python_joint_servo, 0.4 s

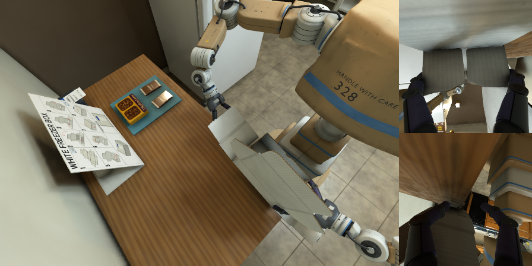R joints 84 77 -102 99 -44 37 -72, 350 -317 873, 8 75 -66, -97 -10 -23, 61, tips 0 -39 146, 0 38 147. L joints 62 39 -86 94 -24 23 -42, 392 27 874, 1 -92 -38, 100 -1 4, 126, tips 0 85 140, 0 -81 141. Torso joints 467. Base. Camera 667 -76 1574, -25 -38 -89, -73 67 -8
right.servo_j([1.458, 1.337, -1.780, 1.728, -0.772, 0.651, -1.257])
right.gripper.move(0.061)
right.move_thumb(0.000, -0.039, 0.146)
right.move_index(0.000, 0.038, 0.147)
left.servo_j([1.085, 0.688, -1.505, 1.634, -0.425, 0.396, -0.740])
left.gripper.move(0.126)
left.move_thumb(0.000, 0.085, 0.140)
left.move_index(0.000, -0.081, 0.141)
torso.move(0.467)
base.move(0.000, 0.000, 0.000)

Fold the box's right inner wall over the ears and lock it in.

right.servo_j([1.451, 1.334, -1.781, 1.718, -0.781, 0.640, -1.257])
left.servo_j([1.089, 0.688, -1.507, 1.638, -0.430, 0.388, -0.739])
left.move_thumb(0.000, 0.053, 0.150)
left.move_index(0.000, -0.026, 0.150)
